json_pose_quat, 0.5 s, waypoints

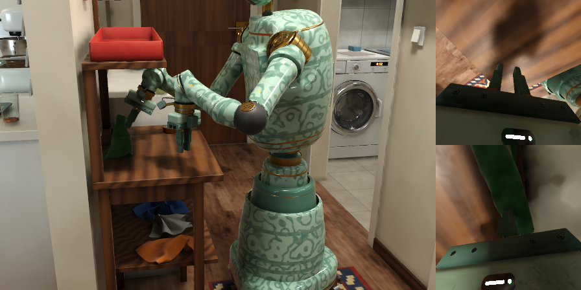R 599 -86 852, 51 1 -86, 86 0 51, 0. L 423 208 845, 5 0 -100, -74 -68 -4, 23. Base. Camera 572 1622 1324, -17 -93 -31, -98 18 0
{"right": {"position": [0.599, -0.086, 0.852], "rotation": [0.180, 0.680, 0.685, 0.190], "gripper": 0.000}, "left": {"position": [0.423, 0.208, 0.845], "rotation": [0.011, -0.915, 0.403, -0.023], "gripper": 0.023}, "base": [0.000, 0.000, 0.000]}

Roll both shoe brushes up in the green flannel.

{"right": {"position": [0.599, -0.087, 0.852], "rotation": [0.181, 0.680, 0.684, 0.191]}, "left": {"position": [0.474, 0.158, 0.849], "rotation": [0.037, -0.852, 0.520, -0.059], "gripper": 0.005}}
